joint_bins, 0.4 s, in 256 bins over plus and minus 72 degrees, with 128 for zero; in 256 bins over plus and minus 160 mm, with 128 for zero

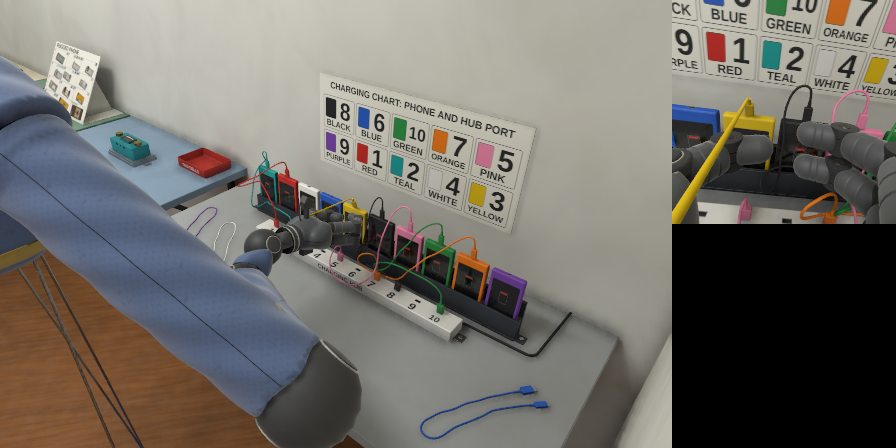R joints 30 55 -83 120 58 -38 121, 744 -250 1032, 98 7 -20, 9 -99 8, 18, tips 0 -21 159, 15 20 160, -15 19 160. Torso joints 914. Base. Camera 38 -950 1661, 58 61 -54, 73 -69 1

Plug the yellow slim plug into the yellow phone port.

125 124 129 126 142 125 116 30 128 128 128 128 128 128 128 128 128 128 128 128 128
